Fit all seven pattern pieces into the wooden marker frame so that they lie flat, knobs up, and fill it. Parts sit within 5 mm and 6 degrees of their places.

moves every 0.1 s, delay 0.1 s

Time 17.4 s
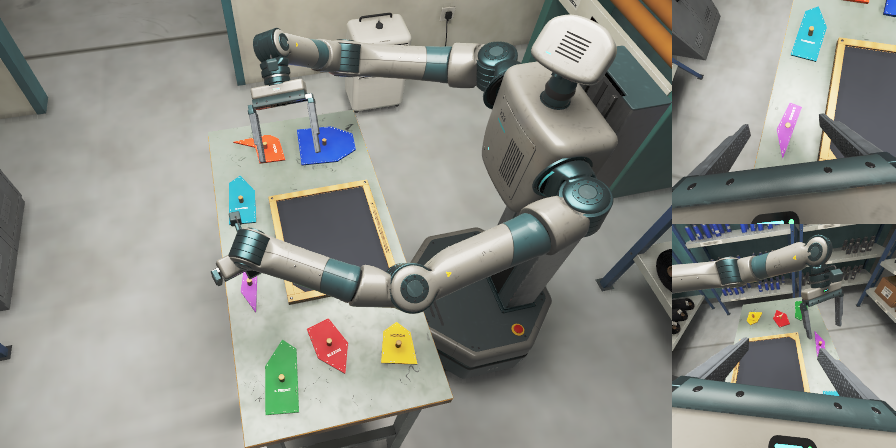C556 R473737457517561422402521495128e509744561 L442784407479592534585500553128e540739371

hold
hold
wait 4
L503498500
hold
L503498500
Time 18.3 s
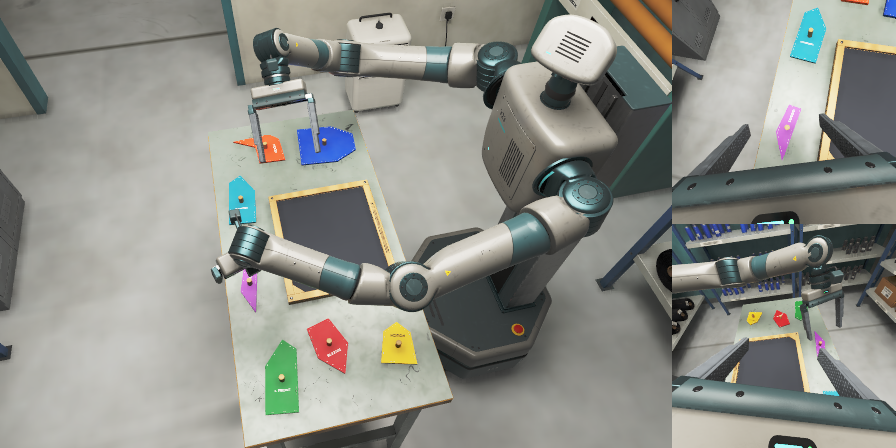C556 R473737457517561422402521495128e509744561 L442784408479592534585500553128e539739372

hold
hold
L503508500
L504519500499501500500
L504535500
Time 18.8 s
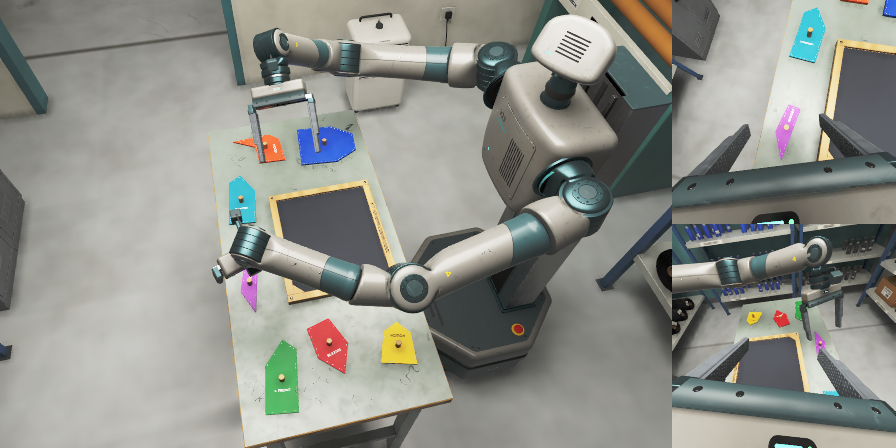C556 R473737457517561422402521495128e509744561 L443785408479592534585500553128e539740371

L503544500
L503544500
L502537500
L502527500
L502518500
